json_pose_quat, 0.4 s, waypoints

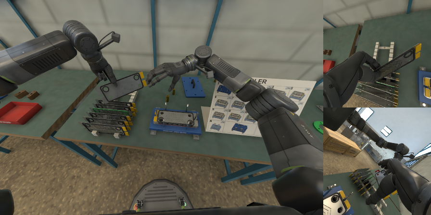R 485 -18 236, -11 58 -81, -39 72 57, 96, tips 15 -17 121, 22 111 122, 4 111 122, -12 112 119, -28 109 99. L 540 203 223, -19 -27 -95, -86 -43 29, 0, tips 15 -40 124, 23 -54 126, 6 -54 125, -10 -42 56, -22 -42 51. Base. Head -3 46. Camera 91 -3 539, 67 -3 -75, -5 -100 0
{"right": {"position": [0.485, -0.018, 0.236], "rotation": [0.011, -0.204, 0.928, 0.312], "gripper": 0.096, "thumb": [0.015, -0.017, 0.121], "index": [0.022, 0.111, 0.122], "middle": [0.004, 0.111, 0.122], "ring": [-0.012, 0.112, 0.119], "little": [-0.028, 0.109, 0.099]}, "left": {"position": [0.540, 0.203, 0.223], "rotation": [0.164, 0.845, -0.509, -0.012], "gripper": 0.000, "thumb": [0.015, -0.040, 0.124], "index": [0.023, -0.054, 0.126], "middle": [0.006, -0.054, 0.125], "ring": [-0.010, -0.042, 0.056], "little": [-0.022, -0.042, 0.051]}, "base": [0.000, 0.000, 0.000], "head": [-0.047, 0.804]}

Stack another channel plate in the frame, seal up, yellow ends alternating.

{"right": {"position": [0.498, 0.019, 0.270], "rotation": [0.031, 0.029, 0.907, 0.419], "thumb": [0.016, -0.017, 0.120], "index": [0.022, 0.112, 0.121], "ring": [-0.013, 0.111, 0.119]}, "left": {"position": [0.506, 0.150, 0.233], "rotation": [0.278, 0.924, -0.262, -0.023], "thumb": [0.017, -0.061, 0.115], "index": [0.021, -0.042, 0.121], "middle": [0.005, -0.045, 0.120], "little": [-0.021, -0.041, 0.052]}}
